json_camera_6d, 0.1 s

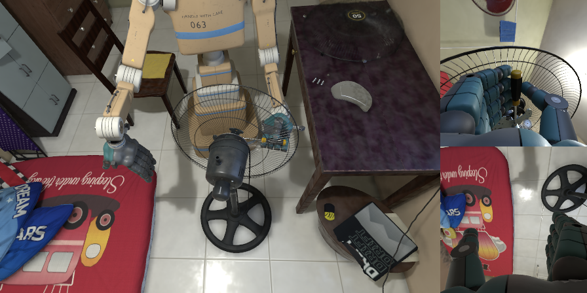R -385 87 1048, -7 56 82, 99 10 2, 156, tips 0 -96 181, 43 93 184, 14 93 184, -14 93 184, -43 93 184. L 219 -21 1000, -28 52 -81, 4 -83 -55, 17, tips 0 28 181, 43 -14 182, 14 -14 182, -14 -14 182, -43 -14 182. Camera 1695, -9 -51 -86
{"right": {"position": [-0.385, 0.087, 1.048], "rotation": [0.072, -0.820, 0.568, 0.995, 0.102, 0.021], "gripper": 0.156, "thumb": [0.000, -0.096, 0.181], "index": [0.043, 0.093, 0.184], "middle": [0.014, 0.093, 0.184], "ring": [-0.014, 0.093, 0.184], "little": [-0.043, 0.093, 0.184]}, "left": {"position": [0.219, -0.021, 1.000], "rotation": [0.959, 0.187, -0.214, 0.039, -0.832, -0.553], "gripper": 0.017, "thumb": [0.000, 0.028, 0.181], "index": [0.043, -0.014, 0.182], "middle": [0.014, -0.014, 0.182], "ring": [-0.014, -0.014, 0.182], "little": [-0.043, -0.014, 0.182]}}

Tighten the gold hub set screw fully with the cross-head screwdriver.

{"right": {"position": [-0.385, 0.087, 1.049], "rotation": [0.072, -0.820, 0.568, 0.994, 0.103, 0.022], "gripper": 0.156, "thumb": [0.000, -0.096, 0.181], "index": [0.043, 0.093, 0.184], "middle": [0.014, 0.093, 0.184], "ring": [-0.014, 0.093, 0.184], "little": [-0.043, 0.093, 0.184]}, "left": {"position": [0.216, -0.024, 1.000], "rotation": [0.960, 0.172, -0.220, 0.044, -0.870, -0.492], "gripper": 0.001, "thumb": [0.000, 0.000, 0.169], "index": [0.043, -0.005, 0.179], "middle": [0.014, -0.006, 0.179], "ring": [-0.014, -0.006, 0.179], "little": [-0.043, -0.004, 0.178]}}
